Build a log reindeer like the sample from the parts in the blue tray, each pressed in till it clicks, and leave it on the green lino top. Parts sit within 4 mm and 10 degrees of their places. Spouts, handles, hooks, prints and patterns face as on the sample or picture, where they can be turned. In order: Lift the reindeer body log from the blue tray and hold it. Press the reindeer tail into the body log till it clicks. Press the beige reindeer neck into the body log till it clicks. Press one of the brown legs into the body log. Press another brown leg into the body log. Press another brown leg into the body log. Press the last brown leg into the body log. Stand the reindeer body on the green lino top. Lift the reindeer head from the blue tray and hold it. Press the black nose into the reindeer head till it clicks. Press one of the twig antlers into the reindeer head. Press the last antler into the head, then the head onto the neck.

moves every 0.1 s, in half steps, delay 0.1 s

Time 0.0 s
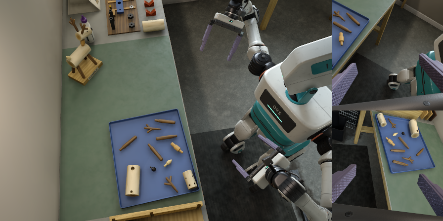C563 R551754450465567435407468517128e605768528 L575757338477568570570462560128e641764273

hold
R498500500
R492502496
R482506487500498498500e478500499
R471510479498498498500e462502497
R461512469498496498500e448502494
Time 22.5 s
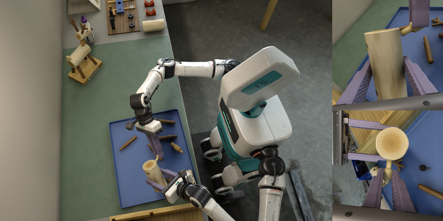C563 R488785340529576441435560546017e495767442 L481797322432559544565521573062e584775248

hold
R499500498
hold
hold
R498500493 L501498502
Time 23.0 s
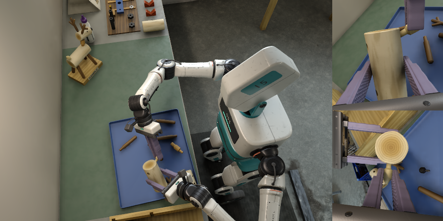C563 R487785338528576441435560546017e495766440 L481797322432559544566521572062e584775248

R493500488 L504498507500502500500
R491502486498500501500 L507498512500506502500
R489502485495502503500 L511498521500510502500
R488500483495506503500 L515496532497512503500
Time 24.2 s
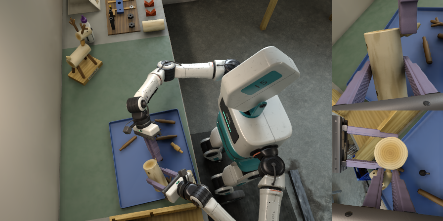C563 R486785336529576442435560546017e495766438 L481797323432559544566521572062e584775248

R500500500500500500500 L498500493500498500500
R501500502 L498500491
hold
L498500493
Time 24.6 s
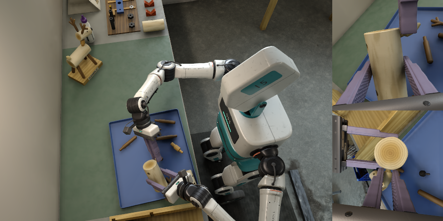C563 R486785336529576441435560546017e495766438 L481797323432559544566522572062e584775248

hold
R501500504500500498510
R501500504500500498509 L499500496
R500500502 L500500498500498500500
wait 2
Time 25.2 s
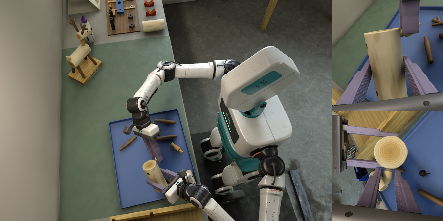C563 R486785336529575441435561546026e495766438 L481797322432559543565522573062e584775248

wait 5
R502500500
R502500500500500502500
hold
hold
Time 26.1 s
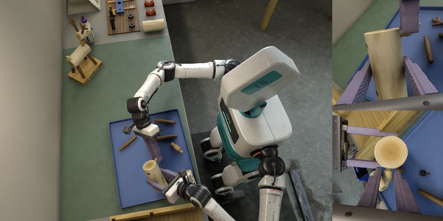C563 R486785336529576441435560546026e495766438 L481797322432559543565522573062e584775248

R492478517
R488458534502498500500 L500498502
R495456544505488505500 L499496504503502497500
R506468543510478511500 L497496505504502493500
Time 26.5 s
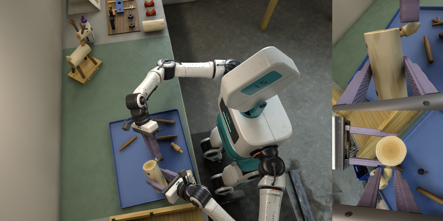C563 R484780341529576442434559546026e495762439 L481797323432559544565521573062e583775248

R516480535515472514500 L494494507506502491500
R523490530517468516514 L496494507506502491500
R524496528515468516500 L496494507506502491500
R524496528515468516500 L496494507506502491500
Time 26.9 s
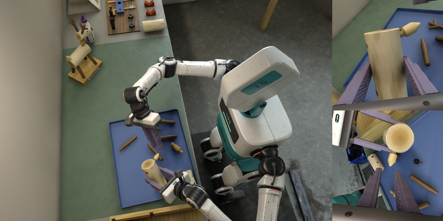C563 R488776348531584455421549537026e496757437 L480796324437562547568514572062e580775248

R522496528515468514500e512460486 L496494507506502491500
R522498526515468514500e516448494 L496492507506502491500
R523500524515470516500e517448498 L496494507506504491500
R523504524515470516500e517452498 L496492507506504491500
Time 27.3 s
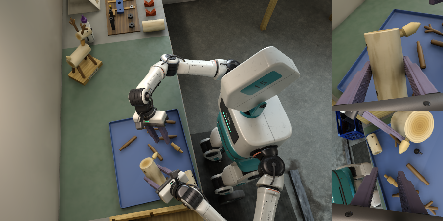C563 R493775354529592474408534518040e499746434 L479795326443564551570505571062e575775250

R521508522515468516500e518454494 L496494507506502491500
R520514519515468516500e520456493 L496494507506502491500
R520518517515468516500e519462490 L496494507504502491500e484492506
R521524515515468514500e513476489 L496492509506502491500
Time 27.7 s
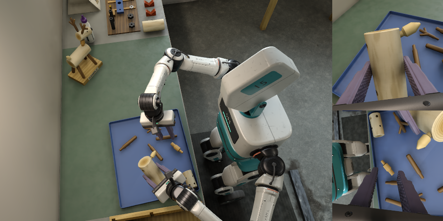C563 R498778359522597491402521499040e503736433 L478794327449565556572497570062e572774251

R519528515515470514500e513476487 L496492507506502491500
R518532512515470516500e513478487 L496496507506502491500
R517536508515468516500e508488483 L496494507506502491500
R517542506515468516500 L496492507506502491500
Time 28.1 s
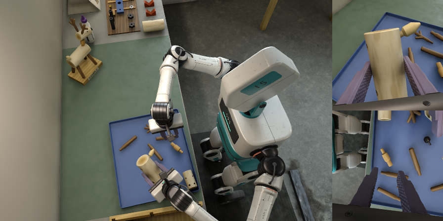C563 R501783362512599504403513480040e505733431 L477793329454566559572490568062e569774252

R517548504515470516500 L496492507506502491500
R516552502515470516500 L496494507504502491500
R516554500515468514500 L496494507504502491500
R516556500515468514500 L496494507506502491500
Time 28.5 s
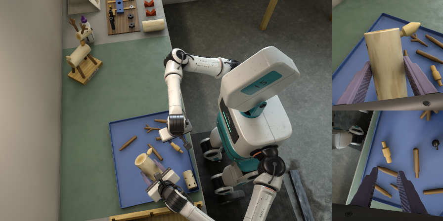C563 R505794363497599517409504459040e506733426 L476792330459567562572482567062e565773254

R516556500515470516500 L494492507506502491500
R515554497513470515500 L496492507506504491500
R515552497513470513500 L497492505506502491500
R513546497513474513500 L497494505506502491500
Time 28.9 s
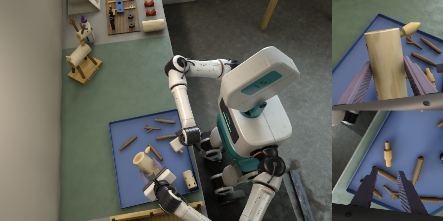C563 R509807362479594526423500436040e507736417 L475790332466566567572472564062e560773257

R511536497510480511500 L497496503503502495500
R508526500507486506500 L499496504503500497500
R504514501501492502500
hold
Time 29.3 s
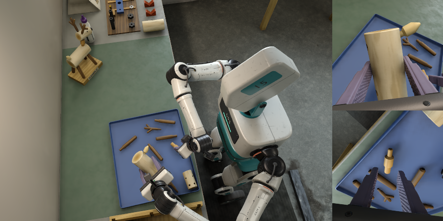C563 R511814362469591529432500427040e508737412 L475789333470566569571468562062e559773258

R500498500500500500500
L500500500
hold
R500500500
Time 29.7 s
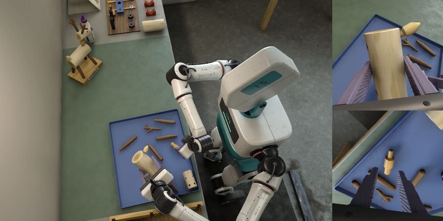C563 R511815362468591528433500426040e508737412 L475789333469566569571468563062e559773258

R498512501 L500498500500502500500
R493534504
R488546507
R487544509
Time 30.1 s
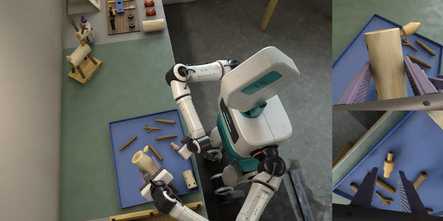C563 R509821363468591528433500426040e507740412 L474789333470566569572468562062e558773258

R492540508
R492536506e496510501
R495526505
R498514501
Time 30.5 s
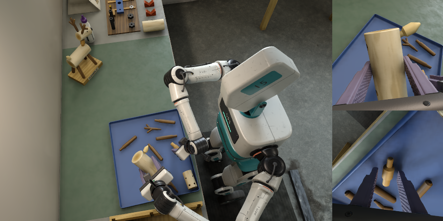C563 R508828364468591528433500426040e506743412 L474789333470566569572468562062e558773258

R500506500
hold
R500500500500500500460 L500500500
hold
hold
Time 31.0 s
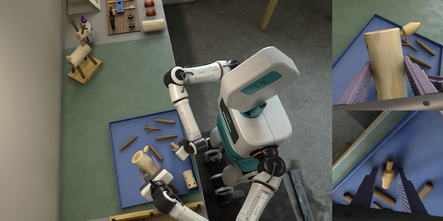C563 R507829364468591528433500426040e506743412 L474789333470566569572468562062e558773258

hold
hold
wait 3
R502472499
R505442497498498500500 L501498502
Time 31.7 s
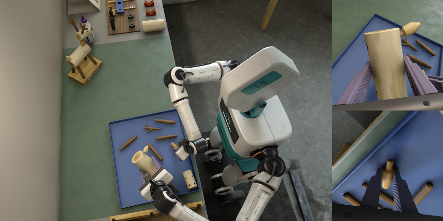C563 R508829364469591529433500426021e506742413 L474789333470566569572468562062e558773258

R502418499492494498500 L503492513501500496500
R498408501487488495500 L502488527501500494500
R490410508483482492500 L502484542502502492500
R485416511478476490500 L504480550502502492500
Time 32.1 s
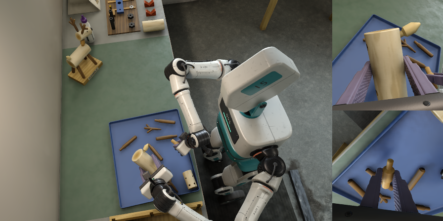C563 R508810364469593519438496421021e506734424 L475788337472566570571465562062e555771260

R485418511476474490500 L506478553502502492500
R485420511476474490500 L506478553502502490500
R487424511475476492500 L506478551502502490500
R490428514475476492500 L506480553502504490500
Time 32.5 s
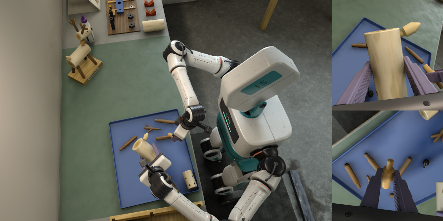C563 R504792366474597496454484413021e505733445 L476783348478567571569459560062e548768265

R494432517476474490500 L506480553504502491500
R495440519476474490500e504520577 L504478552504502491500
R499446520474476490500e507524574 L504478552502502492500
R505450524474474490500 L506480553502502492500
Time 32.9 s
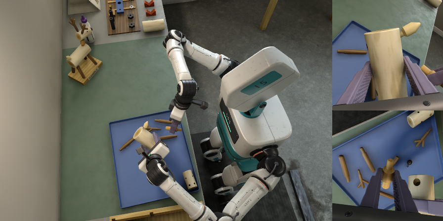C563 R503780370483596476468471410021e505736458 L477780358484567573567454558062e544766270

R506456528476474490500 L506478553502502490500
R509462531476474490500 L504478550502502490500
R510468533476474490500 L504478550502502490500
R514470536476476490500 L506478553504502491500
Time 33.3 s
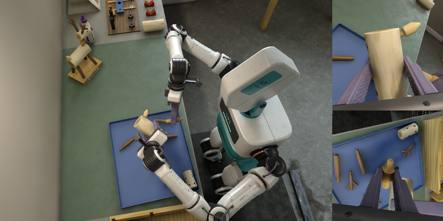C563 R504769377498588453484454413021e507747476 L478775371491567574564448556062e536761280

R514472534476476490500 L506478551504502493500
R513474532475476492500 L505480547502502492500
R508480527481480493500 L503484540502502492500
R502488519487486495500 L503488532501502494500
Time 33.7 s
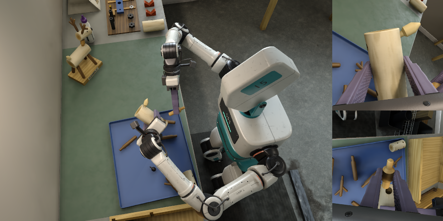C563 R507763384513578439496439421021e511755485 L479771382496566575562442554062e532758288

R487500503493492496500 L503492515
R475512492 L501496504
R482510489 L500498500502500500500
R493504496500500500500
